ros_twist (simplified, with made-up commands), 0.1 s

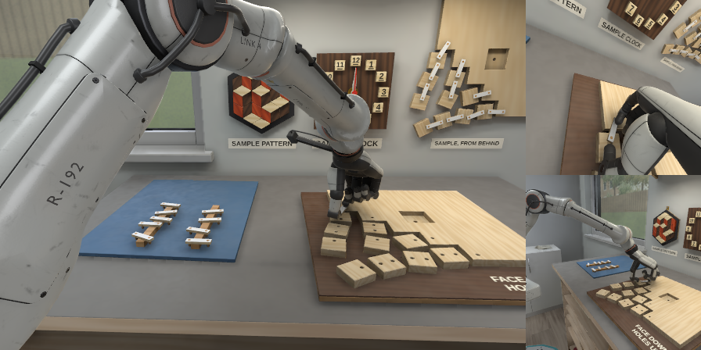R 510 -599 31, 1 4 -100, 63 -78 -2, 27, tips 24 32 154, 24 98 153, 9 61 105, -14 57 94, -31 56 85. Base. Camera -145 -185 389, 90 -28 -32, -30 -95 -1

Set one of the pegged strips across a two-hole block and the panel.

twist: {linear: {x: 0.006, y: -0.003, z: 0.064}, angular: {x: 0.00, y: 0.00, z: 0.00}}
gripper: {position: 0.028}
thumb: {thumb_x: 0.000, thumb_y: 0.000, thumb_z: 0.000}
index: {index_x: -0.005, index_y: 0.009, index_z: 0.002}
middle: {middle_x: 0.000, middle_y: 0.000, middle_z: 0.000}
ring: {ring_x: 0.000, ring_y: 0.000, ring_z: 0.000}
little: {little_x: 0.000, little_y: 0.000, little_z: 0.000}
cmd_vel: {linear: {x: 0.000, y: 0.000}, angular: {z: 0.00}}
